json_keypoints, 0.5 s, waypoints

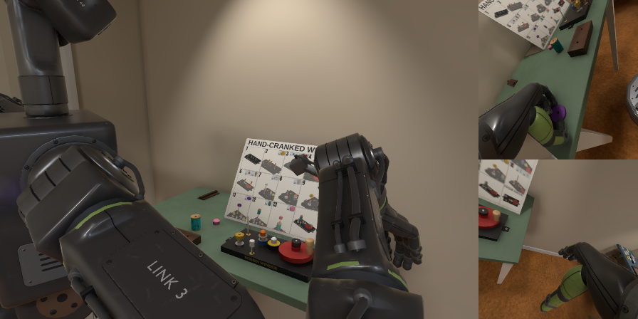R 432 -331 968, -1 0 -100, 100 1 -1, 96, tips 15 -12 123, 21 106 124, 4 106 125, -13 107 122, -28 104 102. L 219 420 796, 0 -1 -100, -93 36 0, 18, tips 17 -23 106, 17 -68 107, 6 -44 73, -10 -40 65, -21 -40 58. Base. Camera 17 -589 1264, 52 82 -24, 85 -53 -1
{"right": {"points": [432.4, -330.9, 1088.4, 373.7, -331.0, 968.8, 489.6, -330.4, 968.1], "thumb": [15.0, -12.1, 123.1], "index": [21.1, 105.7, 124.2], "middle": [4.0, 106.4, 125.3], "ring": [-12.5, 106.7, 121.6], "little": [-28.1, 104.4, 102.2]}, "left": {"points": [219.3, 420.8, 915.9, 201.6, 426.9, 795.9, 236.7, 413.3, 795.9], "thumb": [17.0, -23.2, 106.0], "index": [17.2, -68.2, 107.1], "middle": [6.3, -43.5, 73.3], "ring": [-10.0, -40.4, 65.2], "little": [-21.2, -39.5, 58.4]}, "base": [0.0, 0.0, 0.000]}

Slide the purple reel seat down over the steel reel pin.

{"right": {"points": [432.3, -331.1, 1088.4, 373.5, -331.2, 968.9, 489.5, -330.5, 968.0], "thumb": [14.9, -12.0, 123.1], "index": [21.1, 105.6, 124.3], "ring": [-12.6, 106.7, 121.6], "little": [-28.2, 104.3, 102.2]}, "left": {"points": [218.8, 420.6, 913.8, 208.4, 423.9, 793.8, 228.8, 416.0, 793.9], "thumb": [17.0, -26.2, 105.0], "index": [18.2, -64.2, 106.1], "middle": [6.3, -43.6, 67.4], "ring": [-10.0, -40.3, 59.2], "little": [-21.3, -40.8, 53.8]}, "base": [-0.1, 0.0, 0.000]}
